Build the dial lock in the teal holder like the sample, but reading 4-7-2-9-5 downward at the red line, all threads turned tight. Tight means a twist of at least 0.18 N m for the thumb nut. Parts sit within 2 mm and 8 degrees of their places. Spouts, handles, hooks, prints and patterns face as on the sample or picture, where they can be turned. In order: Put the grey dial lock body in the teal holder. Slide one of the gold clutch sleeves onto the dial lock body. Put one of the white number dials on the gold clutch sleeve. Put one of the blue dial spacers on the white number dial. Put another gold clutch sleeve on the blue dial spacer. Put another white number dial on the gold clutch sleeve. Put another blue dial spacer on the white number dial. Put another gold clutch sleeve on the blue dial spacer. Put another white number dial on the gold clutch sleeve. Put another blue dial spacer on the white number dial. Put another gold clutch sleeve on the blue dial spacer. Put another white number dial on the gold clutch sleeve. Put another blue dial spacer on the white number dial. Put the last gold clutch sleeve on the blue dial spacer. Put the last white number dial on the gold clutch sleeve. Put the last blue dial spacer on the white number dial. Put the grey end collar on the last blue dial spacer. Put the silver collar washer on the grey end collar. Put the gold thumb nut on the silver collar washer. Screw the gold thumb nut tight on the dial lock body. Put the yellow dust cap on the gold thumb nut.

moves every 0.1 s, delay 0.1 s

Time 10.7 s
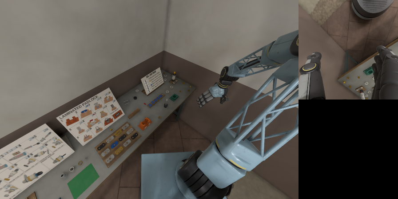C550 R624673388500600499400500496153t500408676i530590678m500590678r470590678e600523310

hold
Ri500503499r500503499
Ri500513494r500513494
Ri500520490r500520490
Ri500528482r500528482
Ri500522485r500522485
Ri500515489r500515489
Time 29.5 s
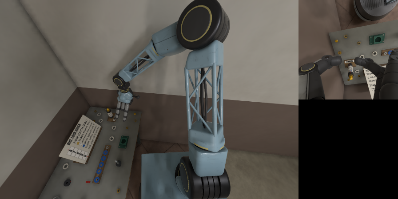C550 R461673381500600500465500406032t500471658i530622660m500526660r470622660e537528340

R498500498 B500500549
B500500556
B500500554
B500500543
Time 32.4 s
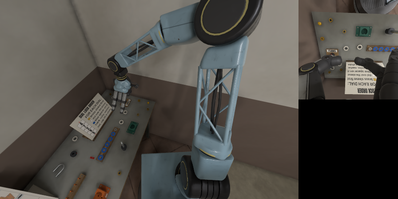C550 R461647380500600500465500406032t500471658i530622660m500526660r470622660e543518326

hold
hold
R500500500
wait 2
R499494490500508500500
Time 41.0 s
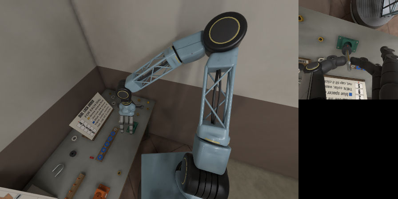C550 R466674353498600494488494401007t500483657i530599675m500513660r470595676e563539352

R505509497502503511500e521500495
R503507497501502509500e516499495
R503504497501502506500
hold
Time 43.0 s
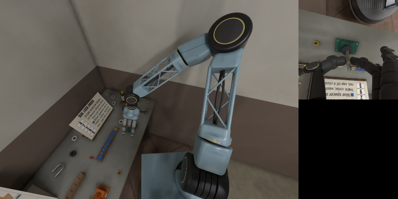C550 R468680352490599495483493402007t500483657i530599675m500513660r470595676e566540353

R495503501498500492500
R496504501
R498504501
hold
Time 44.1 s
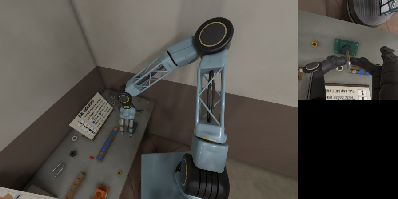C550 R466683352500600491482491402008t500483657i530599675m500514660r470594676e558544357

Rt500498500
Rm500501500
Rt500495500m500504500
Rt500492500i500511494m500509500r500512494
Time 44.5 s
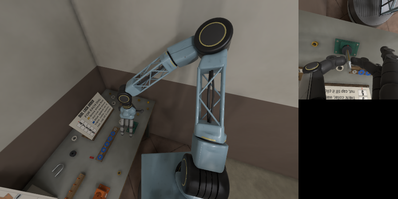C550 R466683352500600491482491402011t500482657i530599675m500515660r470596676e558544357

Ri500518488m500510499r500517490
Ri500518488m500506500r500517490
Ri500509493m500502500r500515489
Ri500507494r500513490
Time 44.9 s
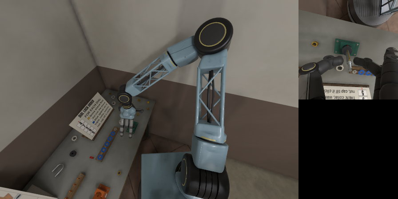C550 R466683352500600491482491402027t500475657i530612667m500524659r470610668e558544357

Rt500499501i500506495r500510492
Ri500508493r500507495
hold
hold
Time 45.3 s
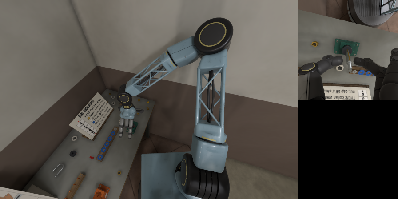C550 R466683352500600491482491402028t500473658i530621660m500524660r470624658e558544357

R500495499
R500484499r500502498
R502471502500501500500r500502498
R507461510500503500500e522485483
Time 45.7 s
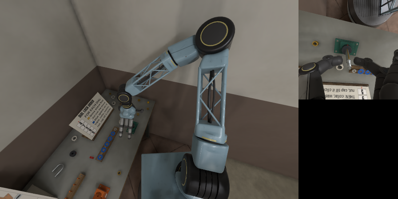C550 R466680352500600491482491402028t500473658i530625657m500524660r470623659e559542356

R515461521500507500500e528486482
R526476537501513500500r500503497e530491485
R534493550501518500500
R538505556501521500500
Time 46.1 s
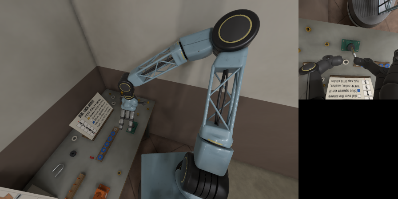C550 R472667361499600492473492404028t500473658i530625657m500524660r470623659e569537349

R538512556502523499500
R536521553503524499500
R533531549503524499500e506512510
R528543540502523499500
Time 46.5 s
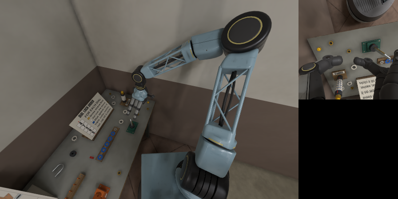C550 R487671383497600495444494418028t500473658i530625657m500524660r470622659e577538348

R521549530502520499500
R511548518502515499500
R506540508502510499500
R502528503502506499500e490511511
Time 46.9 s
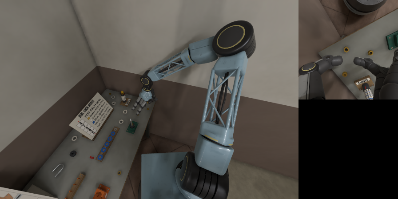C550 R497689396497600497423496437028t500473658i530625657m500524660r470622659e576546355

R500517500e494507507
R500508499501501500500
hold
hold
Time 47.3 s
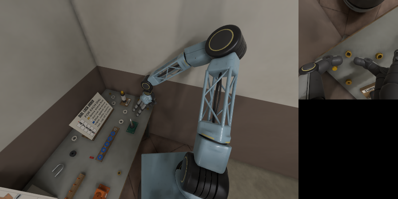C550 R497698397498600498419497441028t500473658i530625657m500524660r470622659e573549359

hold
R500503498500504500500t500503500m500498501r500502498
R500507497500507500500t500501499m500499500
R500509497500505500500t500503499i500497502m500497499r500501499
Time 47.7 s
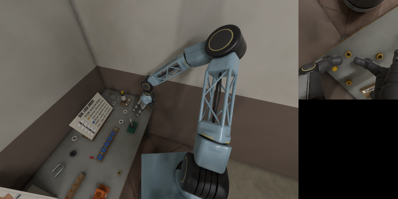C550 R497698396498600499418497443027t500474658i530625657m500524660r470622659e573549359

R501508499500502500500t500501500i500500501m500499500r500503497
R501507499500501500500t500499500
R500505500t500501499i500500501m500497499r500502498
Rt500501500i500501499m500499500r500504497
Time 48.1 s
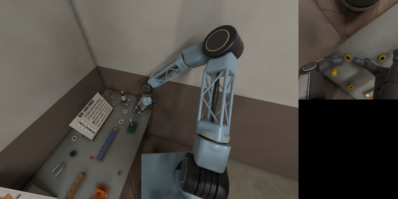C550 R497702396498600499415497447024t500475658i530624658m500522660r470621660e571550360

Rt500501500
Rt500502500i500498501m500497499r500502498
Ri500501499m500499501r500502498
Ri500500501m500498500r500499500
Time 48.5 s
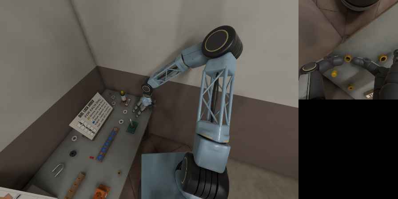C550 R497702396498600499415497447021t500476657i530623658m500520659r470623658e571550360

Rt500502501i500502499m500499501r500501499
Rt500504500m500495500r500501499
Rt500504500
Rt500505500m500495500
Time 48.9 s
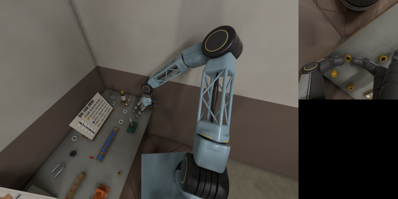C550 R497702396498600499415497447015t500479658i530625657m500517660r470624657e571550360

Rm500496500
Rt500500499m500498499
Rt500501498i500497502m500495497r500496504
Rt500503497i500493506m500492495r500493506
Ri500492507
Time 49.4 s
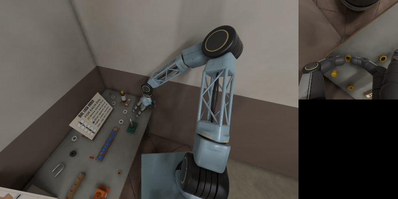C550 R497702396498600499415497447013t500480658i530624658m500516660r470624657e571550360

R500498500t500505497i500492506m500492496r500492506
R500489500i500492506r500492506
R499476499500499500500i500492506r500492506
R498460496500497500500t500505498i500492505r500492505
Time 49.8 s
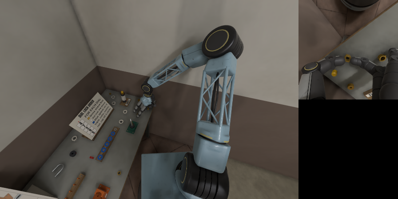C550 R497701395498600499415497447013t500480658i530614666m500515660r470615665e571549359

R496449492500495500500i500492505r500492505e511475475
R490444485500493500500r500492505e509473472
R484446478500492500500i500494503r500492505e503473471
R476453468500492499500i500494503r500493504e495475473
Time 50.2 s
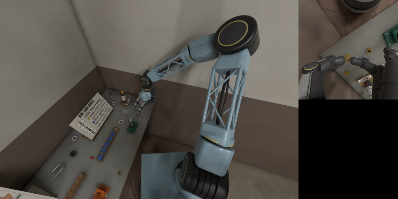C550 R495682393498600499419498442012t500480658i530605671m500515660r470605671e574539349

R471460461499491499500e490477476
R467471455499491500500i500494503e485481481
R465480451499491500500e482484486
R464488450499492500500e478489491
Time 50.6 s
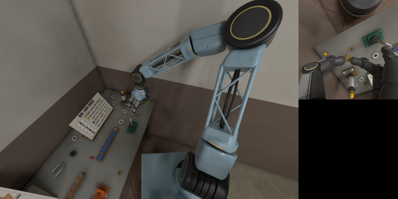C550 R484665378498600499426498432012t500480658i530600674m500515660r470599675e571529339

R465494452499493500500i500497501r500499500e476492494
R471501459499494500500e478496499
R478505469500496500500e481499502
R486509480500497500500t500506497r500497501e487502505
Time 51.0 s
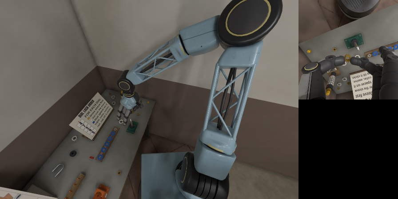C550 R470662359499600499434499425012t500480658i530595676m500515660r470598675e561525336

R493510490e492504506
R498506496e497503505
R500502499e500501502
Re501500500
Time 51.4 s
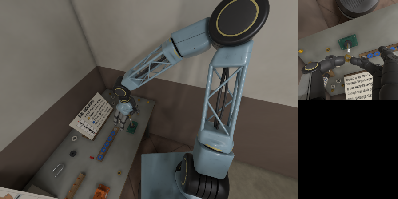C550 R466665353499600499436499423012t500480658i530594676m500515660r470595676e556526337

hold
hold
R502505498499499499500
R503511496499499498500
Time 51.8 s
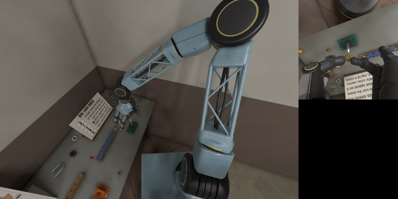C550 R466665353499600499436499423012t500480658i530594676m500515660r470595676e557526337

R502515497500499498500
R501515498
R500515499
R500515500
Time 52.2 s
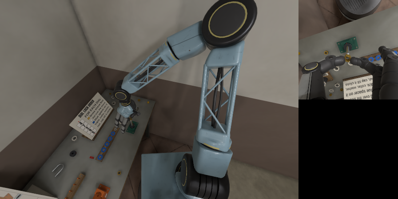C550 R467671352501600499437500423012t500480658i530594676m500515660r470595676e554527340

R500516500
R500518500
R500523501
R500527501
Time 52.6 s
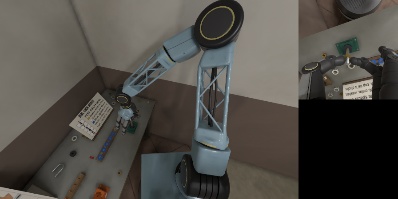C550 R466679352501600499437500423012t500480658i530594676m500515660r470595676e550530344

R500528500
R500527499
R500520499e490511511
R501513500e495508508
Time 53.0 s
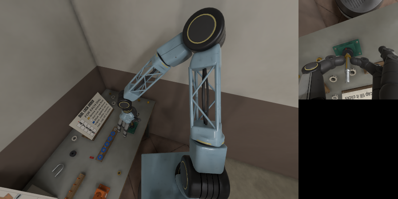C550 R467690352501600499437500423012t500480658i530594676m500515660r470595676e545536350

R501506500
R500502500
hold
hold
R500500500t500504498m500494498
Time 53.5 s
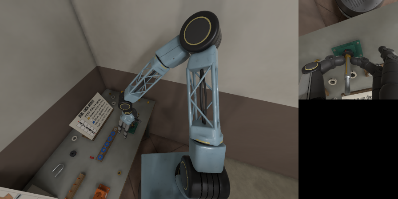C550 R467693352501600499437500423012t500480658i530594676m500515660r470595676e543538352

Rt500501499m500498499
Rt500499500m500501500
R500497500
R500487500t500498500m500502500
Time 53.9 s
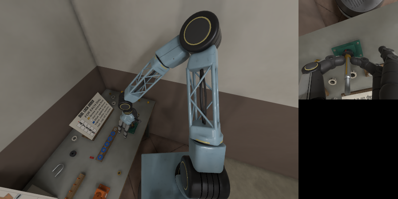C550 R467693352501600499437500423013t500480658i530594676m500515660r470595676e543538352

R500474500t500497500i500510495m500504500r500510495
R501457500t500494500i500517491m500507500r500517491
R499447502t500491500i500520488m500510500r500517490e524478474
R493449514500502500500t500489500i500516489m500511500r500516489e520486483
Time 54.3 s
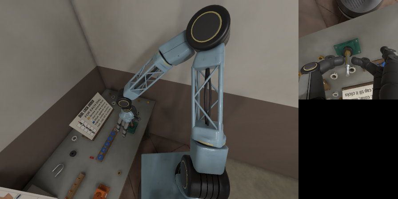C550 R467683352501600499437500423019t500477658i530602673m500519660r470603672e548532346

R484461529499503500500t500490501i500514489m500510500r500514489e510499498
R476482545499505500500t500494501i500510492r500511492e496514516
R471501553499506501500t500497500r500507494e486526530
R470519555500508501500i500504497r500503497e479533537
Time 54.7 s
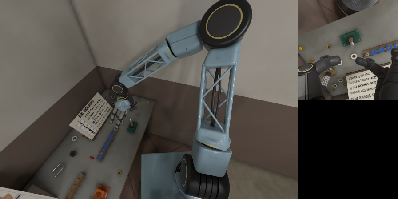C550 R461666363501600499434500425041t500467659i530621660m500531660r470621660e552530344

R472531551500508501500
R478544541501507501500
R484552530501507502500r500503497
R491550517501506502500r500503497
